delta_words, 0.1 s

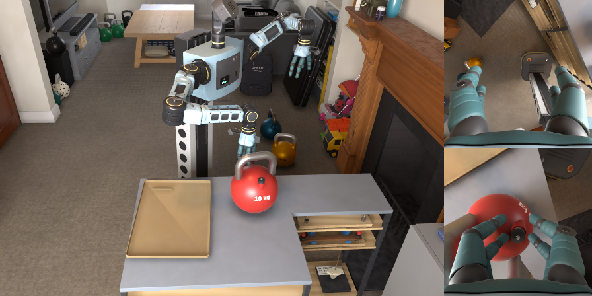R 125 955 1348, 0 100 0, 38 0 93, 34, tips 19 -25 131, 19 25 131, -19 25 131, -19 -25 131. L 407 732 1800, 0 100 0, -60 0 -80, 112, tips 19 66 131, 19 -66 131, -19 -66 131, -19 66 131. Base. Camera 1158, 1 56 83, 100 -2 0

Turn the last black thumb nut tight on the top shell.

R down 4 tipaway 0 close 1t500500500i500500500m500500500r500500500 L right 0
